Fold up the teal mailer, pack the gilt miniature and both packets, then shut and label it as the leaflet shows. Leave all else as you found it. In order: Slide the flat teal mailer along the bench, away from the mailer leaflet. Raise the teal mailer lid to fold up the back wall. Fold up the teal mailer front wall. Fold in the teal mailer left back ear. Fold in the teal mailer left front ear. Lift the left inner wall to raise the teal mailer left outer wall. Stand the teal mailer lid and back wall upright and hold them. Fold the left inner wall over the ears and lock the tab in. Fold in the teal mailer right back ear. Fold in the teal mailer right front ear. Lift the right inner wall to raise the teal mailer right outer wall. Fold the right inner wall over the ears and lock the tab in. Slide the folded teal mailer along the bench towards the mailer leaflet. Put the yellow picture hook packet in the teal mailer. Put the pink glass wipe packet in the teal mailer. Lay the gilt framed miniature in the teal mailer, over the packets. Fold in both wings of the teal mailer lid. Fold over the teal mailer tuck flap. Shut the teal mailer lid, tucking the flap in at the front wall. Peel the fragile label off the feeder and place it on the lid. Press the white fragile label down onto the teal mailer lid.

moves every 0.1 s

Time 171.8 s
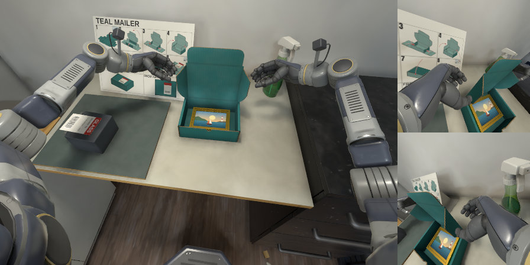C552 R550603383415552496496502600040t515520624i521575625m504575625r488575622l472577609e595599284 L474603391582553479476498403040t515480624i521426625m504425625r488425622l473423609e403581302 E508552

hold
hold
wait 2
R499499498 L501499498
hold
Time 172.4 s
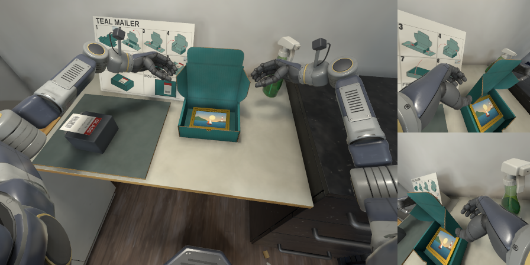C552 R549603384415552496496502600040t515520624i521575625m504575625r488575622l472577609e595599284 L474603391582553479476499403040t515480624i521426625m504425625r488425622l473423609e403581302 E508552

hold
hold
R492499500499500500500 L509499499499500500500
R484499501 L517498498
R481498500499501500500 L520498496499501500500
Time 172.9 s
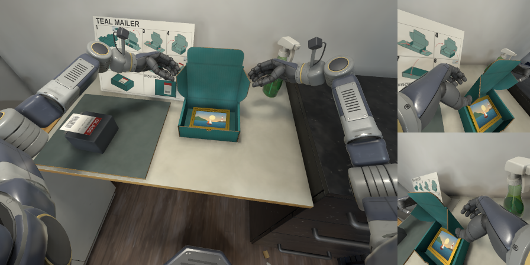C552 R546603384415552495496503600040t515520624i521575625m504575625r488575622l472577609e594599285 L478603391582552478476498403040t515480624i521426625m504425625r488425622l473423609e404581303 E508552

R482499497 L518499494e505497506
R482499496 L519499493499500500500e503495504
R481499498 L519499493
R481499501 L520499496
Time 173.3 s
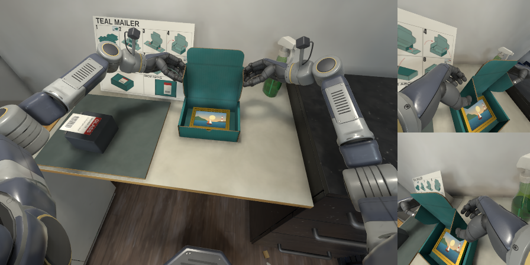C552 R538603384415552495497504600040t514520624i521575625m504575625r488575622l472577609e592600285 L486603389582552477475496403040t514481624i521426625m504425625r488425622l473423609e405579304 E508552

R482499504t501504500i500496500m500496500r500496500l500496500 L519499499t502496501i500505500m500504500r500504500l499503500
R488500503i500495500m500495500r500495500l500495500 L514499499m500505500r500505500l499504500
R494500500t501500500i500495500r500495500l500495500 L507499499t501499500i500505500m500505500r500505500l500504500
R496499498i500495500m500495500r500495500l500495500 L505499498t501502500i500506500m500505500r500505500l500505500
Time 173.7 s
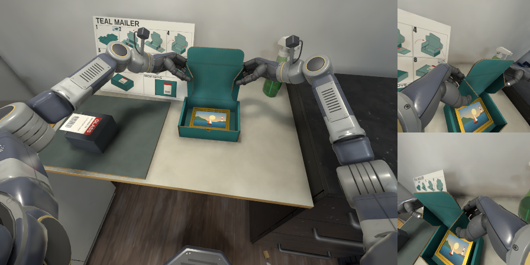C552 R533603385415552495497504600033t514522624i521570625m504570625r488571622l472573609e590600287 L491603389582552477475496403033t514478625i521430626m504430625r488430622l472427609e407579305 E508552

R496499498i500495500m500495500r500495500l500495500 L504499498i500505500m500505500r500505500l500505500
R496499500i500495500m500495500r500495500l500495500 L505500498i500506500m500505500r500505500l500505500
R496499500i500501500m500495500r500495500l500495500 L505500499i500506500m500505500r500505500l500505500
R496499500i500502500m500495500r500495500l500495500 L504500499i500501500m500505500r500505500l500505500
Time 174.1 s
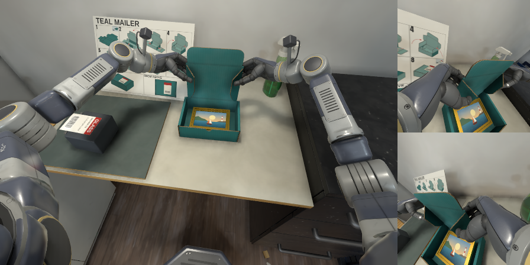C552 R531603385415552495497504600031t514519624i521566626m504564625r488565622l472567609e590600287 L493603389582552477475496403030t513481625i521436626m504436625r488436622l472433609e408579306 E508552

R496500500m500495500r500495500l500495500 L504499499m500505500r500505500l500505500
R497500501t501502500i500499500m500501500l500496500 L504499499m500505500r500505500l500505500
R497500501t502509499i500494499m500500499 L504500500t502492499i500504499m500501499r500505500l500506500
R497500501m500500499 L505500501t503479496i499511497m500503498
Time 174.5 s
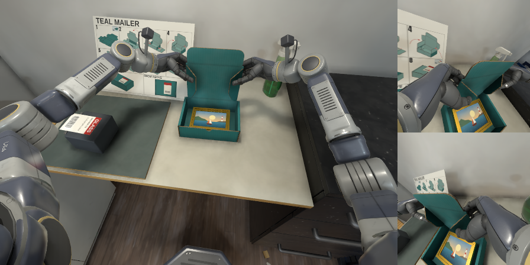C552 R530603386415552495497504600029t514520624i521566625m504563625r488560622l473561609e589599288 L494603390582552477475496403028t513481625i521437625m504440626r488441622l472439609e409579307 E508552

R497500501m500498499r500499500l500499500 L505500500t504469491i499516495m500505497r500504499
Rt501506500i500497500m500497500r500498500l500498500 Lt503470490i499515494m500507497r501506498
R500499500t501507499i500497499r500497500 Li499517494m500508498l500502500
Rt501508499i500496499m500497500l500498500 Lt500488496r500502499l500504500
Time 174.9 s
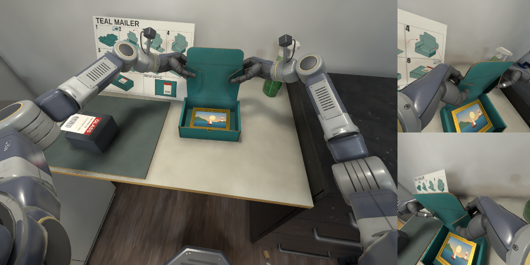C552 R529603387415552495497504600020t515526624i521561625m504560625r488559622l473560609e588599289 L495603390582552477476496403003t516462621i520445623m504445623r488446621l472442609e410579307 E508552

Rt501510498i500495499m500496499r500497500l500497500 Lt500491497i500514495
Rt501510498m500496499r500498499 Lt500492498i501511496m501503499
Rt501510498i500495499m500496499r500497499l500498500 Lm501502499
Rt500510498i499494499m500495499r500497499l500498500 Lt500487496i500513496m501505499l500503500
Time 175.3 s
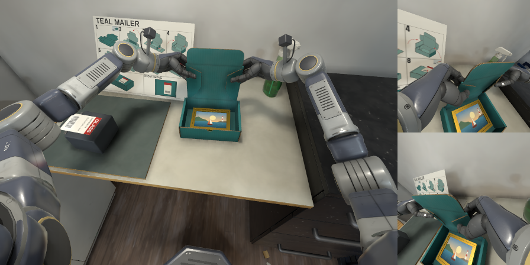C552 R529603387415552495497504600011t516531623i521557624m504557624r488556621l473557609e588599289 L495603390582552477476496403003t515465622i521447624m504446623r488447620l473446609e409579307 E508552

Rt500510498i499494499m500495499l500498500 Lm500505499l500504500
Rt500511497i499493498m501495499r500497499l500497500 Lt499485495i499513495m500505498
Rt500511497i500493498m501494499r500499500l500497500 Lt500481493i498513494m500505498
Rt501512496i500492498m501493498r500499500l500497500 Lt500477491i498514493m500506497
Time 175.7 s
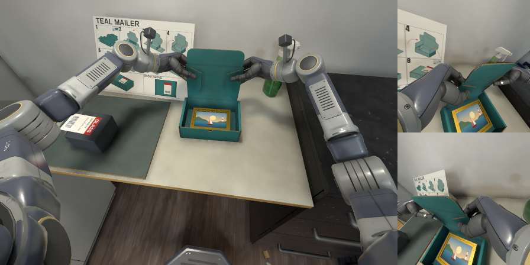C552 R529603387415552496497504600004t515535623i520554624m504554624r487554621l473554609e588599289 L495603390582552477476496403003t515466623i521448625m504448624r488447620l473449609e409579307 E508552

R501499498t501514495i500492497 Lt500479492
Rt501516494i500491497m500492497r500498499l500497500 Lt500478491i500515493
R500499498t501517494i499490497 Lt501477491i501516493m501507497r500501500
Rm500492497 Lt501475490i502518492m501509496l500502500
